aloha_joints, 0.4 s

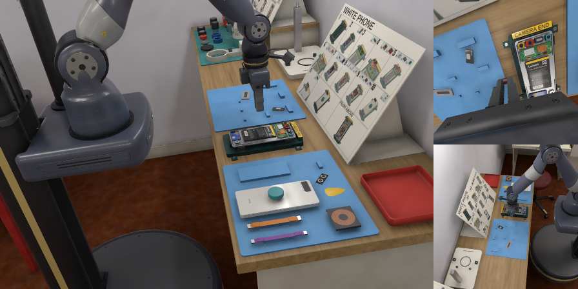R joints -11 45 97 1 37 10, 474 81 70, 0 1 -100, 1 -100 -1, 10. Torso joints 505. Base. Camera 316 -914 593, 2 85 -53, 99 -10 -12
[-0.189, 0.788, 1.693, 0.014, 0.653, 0.167, 0.09, 0.505, 0.000, 0.000, 0.000]

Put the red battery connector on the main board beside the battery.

[0.025, 0.833, 1.639, 0.005, 0.663, -0.039, 0.07, 0.505, 0.000, 0.000, 0.000]
